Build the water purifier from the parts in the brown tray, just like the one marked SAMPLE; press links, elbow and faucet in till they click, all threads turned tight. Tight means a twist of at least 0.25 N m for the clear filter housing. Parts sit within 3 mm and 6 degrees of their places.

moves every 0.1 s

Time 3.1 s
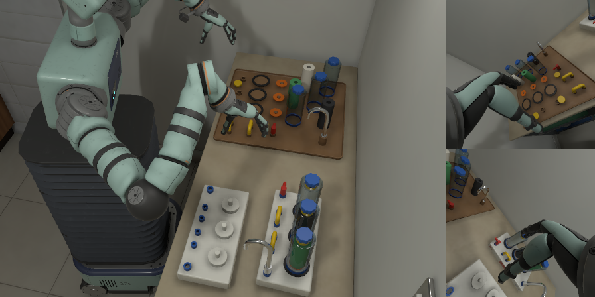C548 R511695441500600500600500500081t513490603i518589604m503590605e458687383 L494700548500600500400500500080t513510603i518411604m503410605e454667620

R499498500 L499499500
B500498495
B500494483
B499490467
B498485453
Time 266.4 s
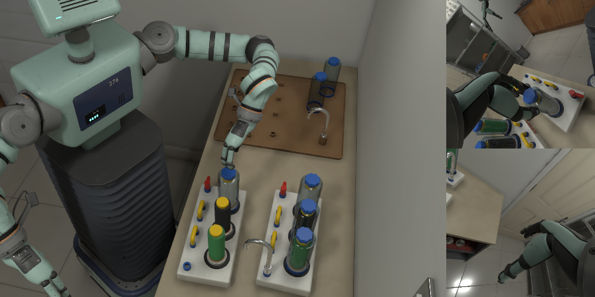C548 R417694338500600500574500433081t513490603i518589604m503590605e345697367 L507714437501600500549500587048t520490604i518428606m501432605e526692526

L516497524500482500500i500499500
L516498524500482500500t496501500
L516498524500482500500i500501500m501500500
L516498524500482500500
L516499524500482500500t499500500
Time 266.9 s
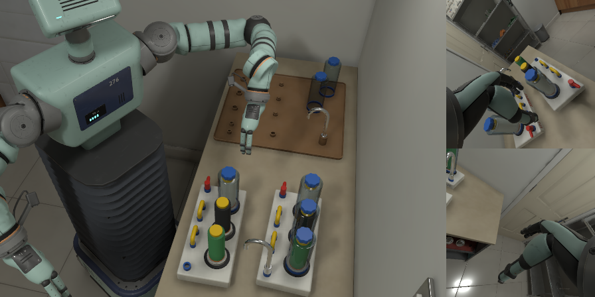C548 R418694338500600500574500433081t513490603i518589604m503590605e345697367 L516713450501600500516500599054t514494605i518427606m503427605e524686544

L516499525500482500500
L516498525500482500500
L516499524501482500500
L516499524501482500500
L516498524500482500500
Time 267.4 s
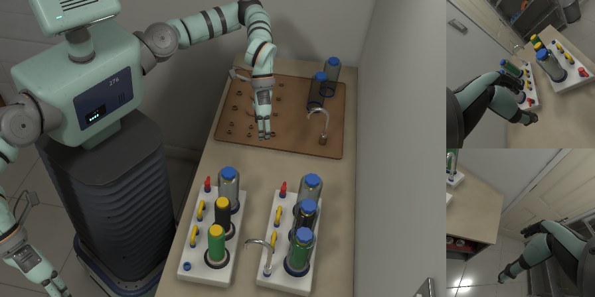C548 R418694338500600500574500433081t513490603i518589604m503590605e345697367 L525713463500600500481500598054t513494605i518427605m503427605e518678559

L516499524500482500500
L516499524500482500500
L516499524500481500500
L515499524500482500500
L515499524500482500500
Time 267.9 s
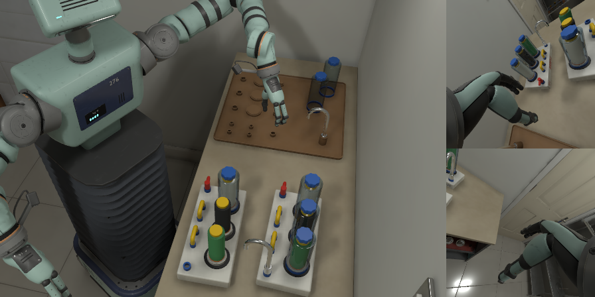C548 R418694338500600500574500433081t513490603i518589604m503590605e345697367 L534713475500600500451500587054t513494605i518427605m503427605e509668569

L516498524500482500500
L516498524501482500500
L516498524501482499500
L516499524500482499500
L515499524500482500500
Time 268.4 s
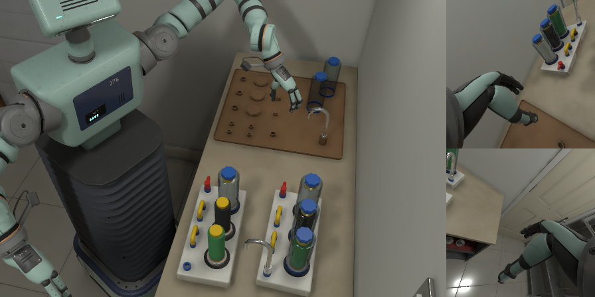C548 R418694338500600500574500433081t513490603i518589604m503590605e345697367 L544713489500600500422500562054t513494605i518427605m503427605e502659574

L515499524500481500500
L516499524500481500500
L516498524500482500500
L515498524501482500500
L515499524501482499500
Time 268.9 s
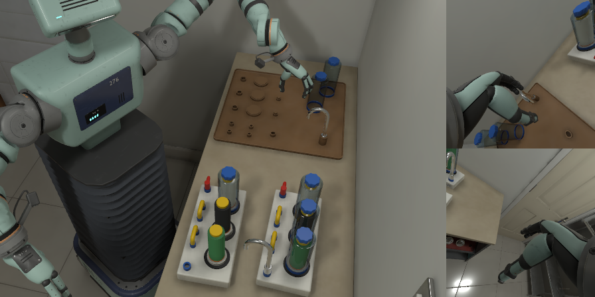C548 R418694338500600500574500433081t513490603i518589604m503590605e345697367 L553713502500600500405500531054t513494605i518427605m503427605e498654575

L516499524500482499500
L516498524500482500500
L515499524500482500500
L515499524501482500500
L516498524501482500500
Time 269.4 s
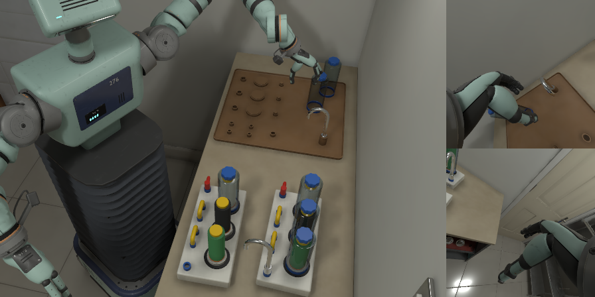C548 R418694338500600500574500433081t513490603i518589604m503590605e345697367 L562713515500600500400500497054t513494605i518427605m503427605e497653575

L516498524500482499500
L515499524500482499500
L515500524501482500500
L515500524501481500500
L516501524500481500500
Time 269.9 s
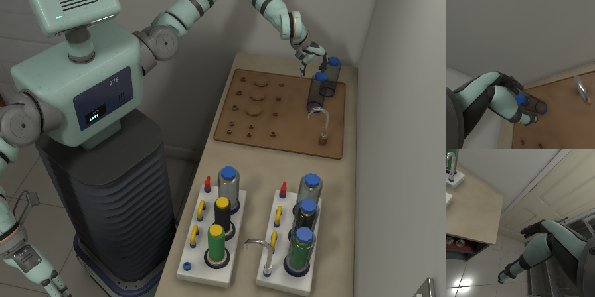C548 R418694339500600500574500433081t513490603i518589604m503590605e345697367 L570714526500600500406500466054t513494605i518427605m503427605e500656574

L516502524500482499500
L515504523500482499500
L515506523501482500500
L515511523501483500500
L514517521500484499500
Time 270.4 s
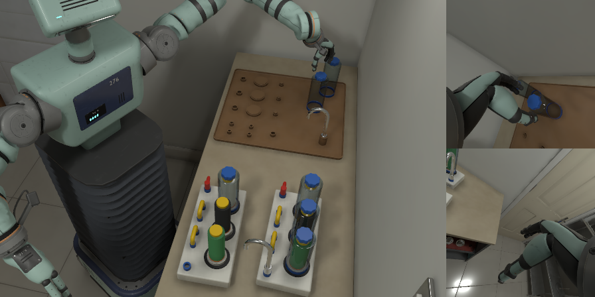C548 R418694339500600500574500433081t513490603i518589604m503590605e345697367 L580717540500600500426499433054t513494605i518427605m503427605e505665573

L508521515500489499500
L503521507501495500500
L500511502
L499502500
hold
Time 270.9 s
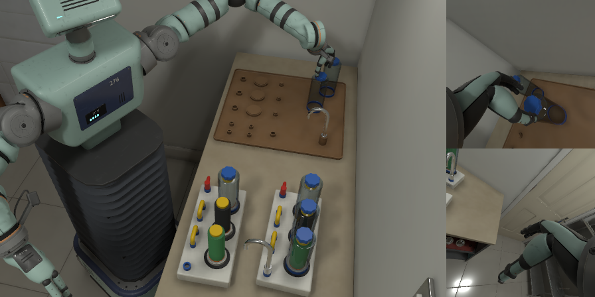C548 R418694339500600500574500433081t513490603i518589604m503590605e345697367 L583726544500600500433500426054t513494605i518427605m503427605e508670572

hold
hold
L499499501
L499502501
L499507500
L499511500
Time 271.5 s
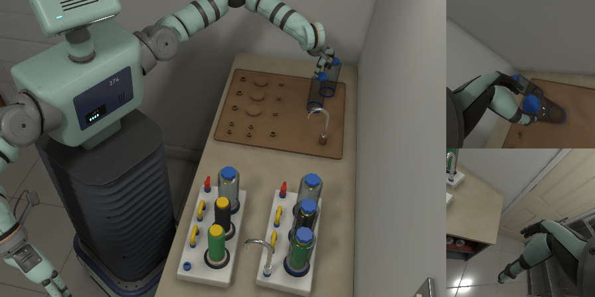C548 R418694339500600500574500433081t513490603i518589604m503590605e345697367 L583727544500600500433500426054t513494605i518427605m503427605e508671572

L498513500
L498510500
hold
hold
Lt500497500i500502500m500503500
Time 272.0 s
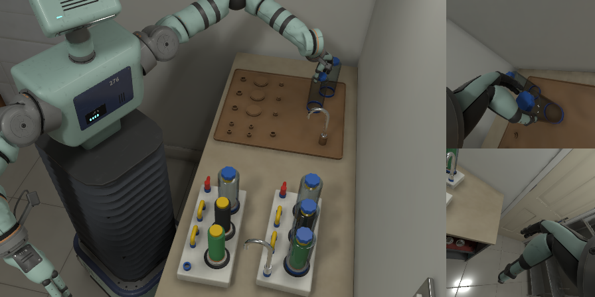C548 R418694339500600500574500433081t513490603i518589604m503590605e345697367 L583732544500600500433500426054t513494605i518427605m503428605e509673572

Lt500495500i500505500m500505500
Lm500505500
Lt500496500i500505500m500505500
Lt500496500i500505500m500505500
Lt500496500i500505500m500505500
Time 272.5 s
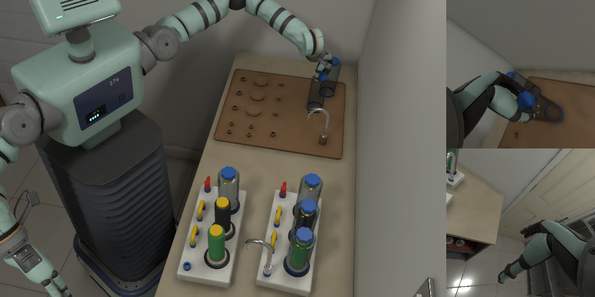C548 R418694339500600500574500433081t513490603i518589604m503590605e345697367 L583732544500600500433500426040t513488605i518435606m503435605e509673572

Lt500496500i500505500m500505500
Lt499496500i500505500m500505500
Lt499501500i500506500m500499500
Lt500499500i500501500m500501500
Lt501491499i500505499m500503500
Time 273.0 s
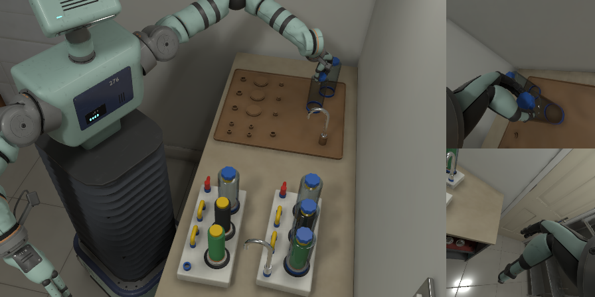C548 R418694339500600500574500433081t513490603i518589604m503590605e345697367 L583732544500600500433500426036t513487605i518439606m503438605e509673572

Lt501482497i499509498m500505499
L499497501t501484497
L498488500t501484497i499510498m500506498
L496476497
L488467487500503500500
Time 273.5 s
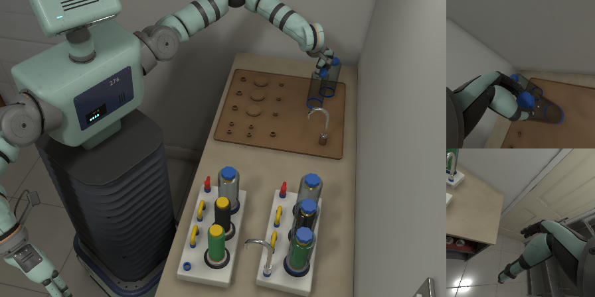C548 R418694339500600500574500433081t513490603i518589604m503590605e345697367 L582726543500600500432500426033t513485605i518440606m503439605e508671572

L480462478500505500500t501483496i500511497m501507498
L477459474499505500500t501481496i500512497
L475459472500506500500t502479495i500514496m501508498
L475460471500506500500t502478495
L475460471500506500500
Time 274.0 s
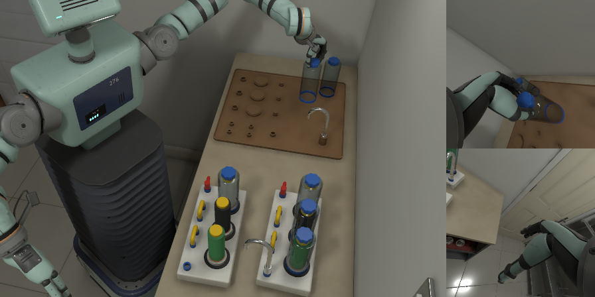C548 R418694338500600500574500433081t513490603i518589604m503590605e345697367 L569704527501600500425501434032t513485605i519440605m504439605e505663572

L475460471500506501500
L475460472500506501500
L474462470499506501500
L473464468499507500500e512493481
L470469466500507500500e510486480
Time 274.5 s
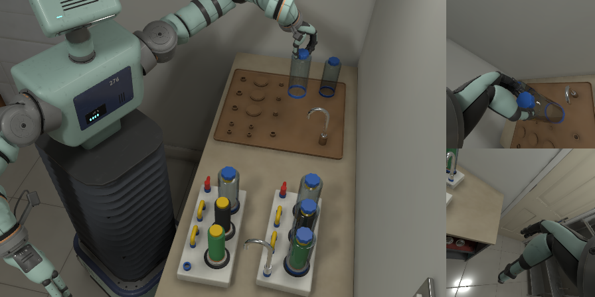C548 R418694339500600500574500433081t513490603i518589604m503590605e345697367 L555685511501600500418500443032t513485605i519440605m504439605e510663566

L467476464500507501500e508481478
L465486461500508501500e505477478
L464493459500509500500e502473477
L465496458500509500500e502473474
L467498457499508501500e502474468
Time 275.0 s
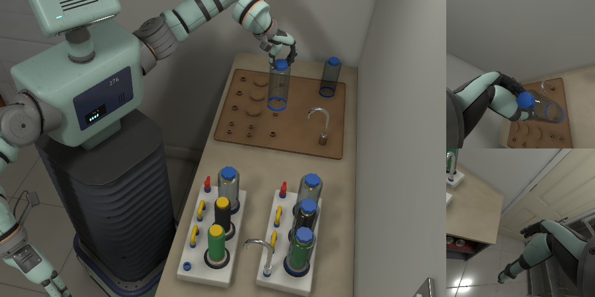C548 R418694338500600500574500433081t513490603i518589604m503590605e345697367 L537680488501600500410501457032t513485605i519440605m504439605e513650554

L469499455499509501500e501474464
L472498454500509500500e499474461
L473498453500509500500e497475458
L474499453499509501500e493476457
L475498452499509501500e489477456
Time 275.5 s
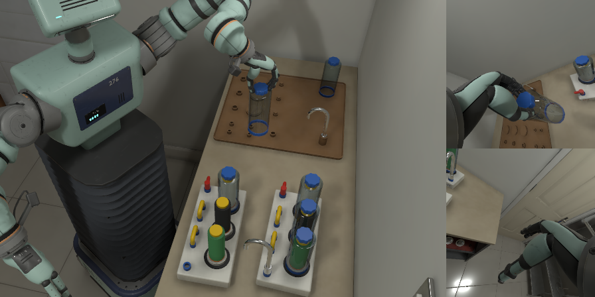C548 R418694338500600500574500433081t513490603i518589604m503590605e345697367 L522680463500600501404500472032t513485605i519440605m504439605e511636533

L476498451499509500500t503478495e486478455
L477499451499509500500e483481455
L478499451499509500500e485489455
L479499451499509501500e489499455
L479499450498509501500e490504455
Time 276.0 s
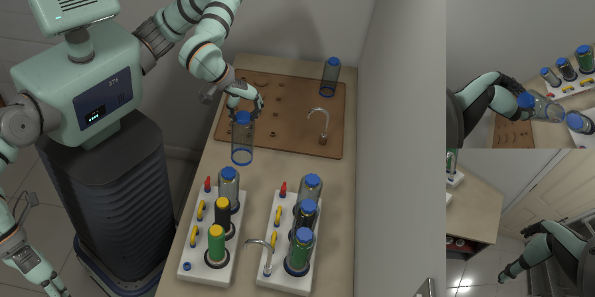C548 R417695338500600500574500433081t513490603i518589604m503590605e345697367 L510680435500600501401500488032t514485605i519440605m504439605e502628508

L479500451498509500500e490508455
L478501452499509500500
L478505453499509500500
L481510457499508500500
L488516473499505501500
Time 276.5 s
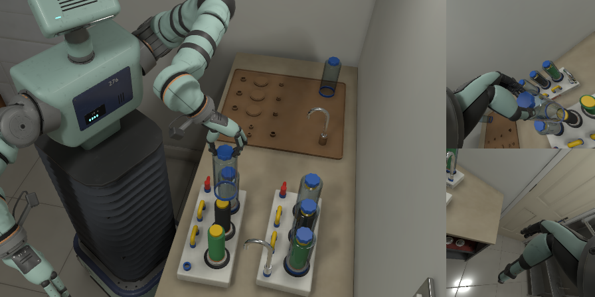C548 R417695338500600500574500433081t513490603i518589604m503590605e345697367 L499683410500600501400500502032t514485605i519440605m504439605e494632485

L495521490
L499514500
L500504502
hold
hold
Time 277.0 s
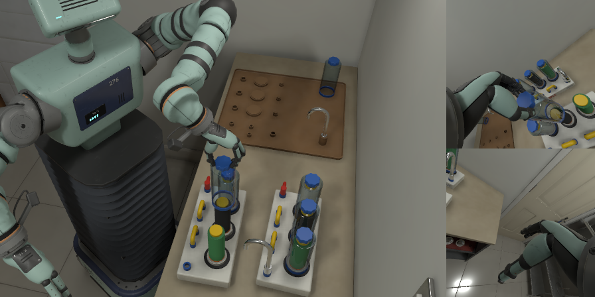C548 R418694338500600500574500433081t513490603i518589604m503590605e345697367 L499688409500600500400500503032t514485605i519440605m504439605e495636482

hold
hold
hold
hold
hold
hold
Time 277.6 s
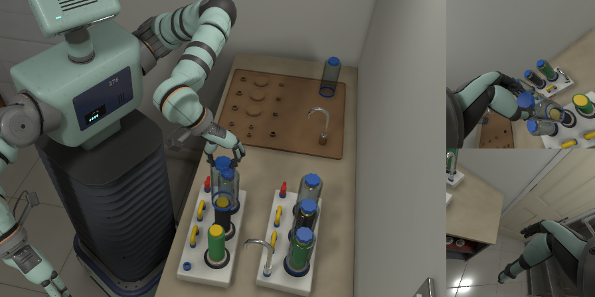C548 R417694338500600500574500433081t513490603i518589604m503590605e345697367 L499688409500600500400500503032t514485605i519440605m504439605e495636482

L499499502
L498499503501500500500
L499499503
L500500502501500500500
L500505502
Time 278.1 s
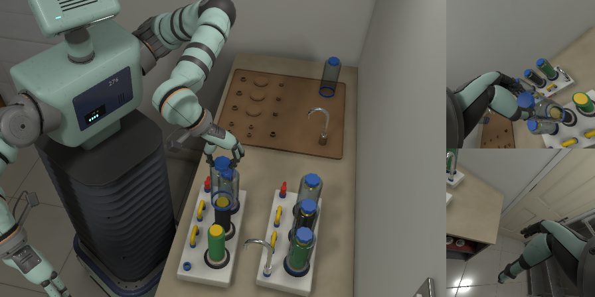C548 R417694338500600500574500433081t513490603i518589604m503590605e345697367 L498689409500600501400500503032t514485605i519440605m504439605e495636482

L500511502
L500521502
L500530501e509518493
L500534501
L500535502
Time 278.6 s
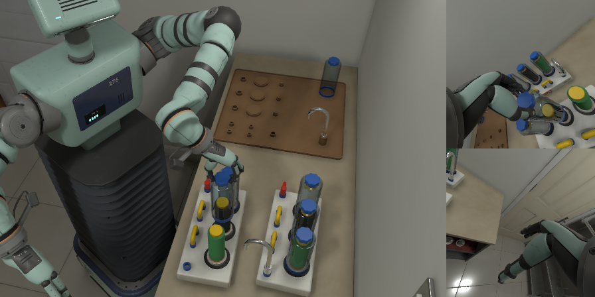C548 R418695338500600500574500433081t513490603i518589604m503590605e345697367 L499705409500600502400500503032t514485605i519440605m504439605e498642479

L500535502
L500535502
L500529502
L500521502500501500500
L499510501499505500500
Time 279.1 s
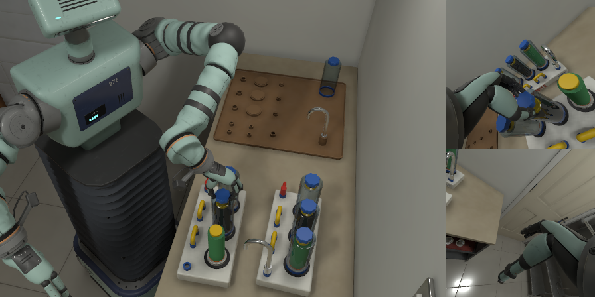C548 R417694338500600500574500433081t513490603i518589604m503590605e345697367 L499720409500600502400500504032t514485605i519440605m504439605e500651476

L499501501499509500500
L500498502500512500500
L500499502500515500500
L500499501500516500500
L500499501500516500500t499478494
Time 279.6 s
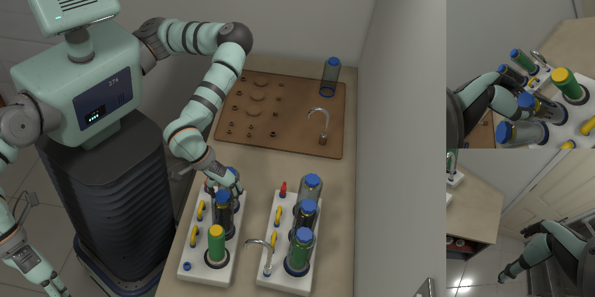C548 R417694338500600500574500433081t513490603i518589604m503590605e345697367 L499721409500600502404500527032t515485605i519440605m504440605e506653480

L500499502500516500500e513512510
L500498502500515500500
L500499501500513500500
L500499501499511500500
L500498502
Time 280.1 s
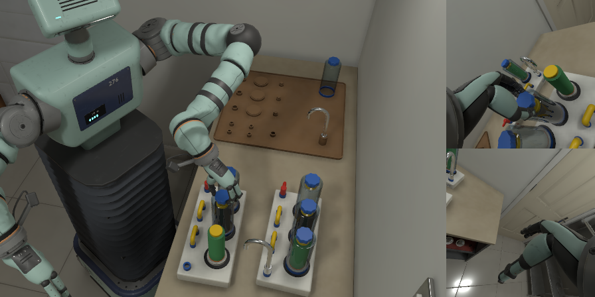C548 R417694338500600500574500433081t513490603i518589604m503590605e345697367 L498721409501600501415500553032t514485604i519440605m504440605e511658485

hold
hold
Lt500489498i499507499m500504499
L500499502500501500500t501500500i500499500m500501500
Lt500501500m500499500
Lt500501500i500498500m500498500
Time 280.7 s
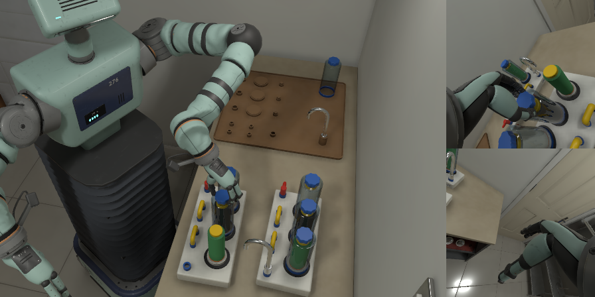C548 R417694338500600500574500433081t513490603i518589604m503590605e345697367 L498721409501600501415500553036t515487605i519439605m504438605e512658486

Lt499501500i500498500m500497500
Lt500502500i500497500m500497500
Lt499505500i500494500m500494500
Lt499503500
Lt498501500i499496500m500496500
hold
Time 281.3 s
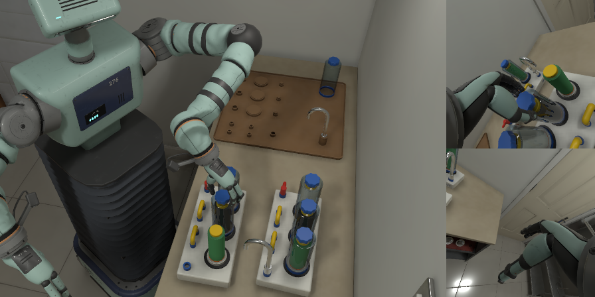C548 R417694338500600500574500433081t513490603i518589604m503590605e345697367 L498721409501600501415500553046t514491605i518432605m504432605e512658486

L499497502
L498496502499500501500
L494497497498500501500
L488498489
L481498486
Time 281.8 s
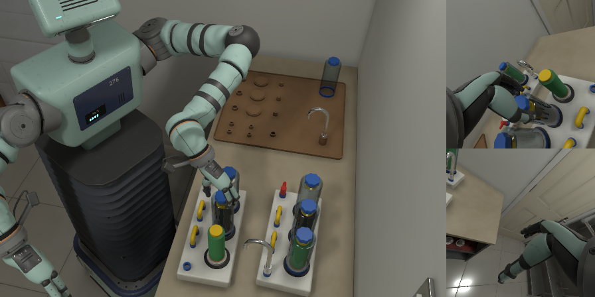C548 R418694338500600500574500433081t513490603i518589604m503590605e345697367 L495720406500600500415500553046t513491605i518431605m504431605e510658484

L477498491
L479498502
L485499514
L491499522
L497498524
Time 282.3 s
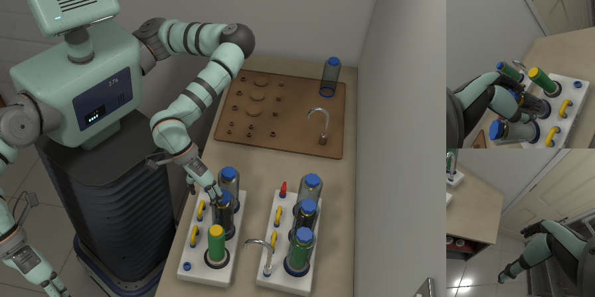C548 R417695338500600500574500433081t513490603i518589604m503590605e345697367 L486720409500600499416500554047t513491605i518431605m506430606e507655481

L503499525
L511499526m496500500
L518500522
L522501515m497495501
L522501506m499497500
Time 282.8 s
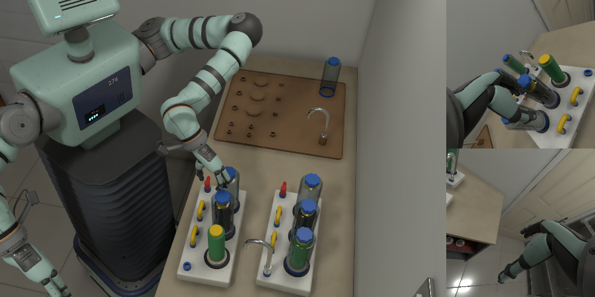C548 R418694339500600500574500433081t513490603i518589604m503590605e345697367 L492720420500600499416500554043t513491605i518439605m502431605e513654491

L520501497i500492500m500499500
L515500489i500489501m501500500
L508500482i501487501
L500500478i502489500
L492500477i502495500
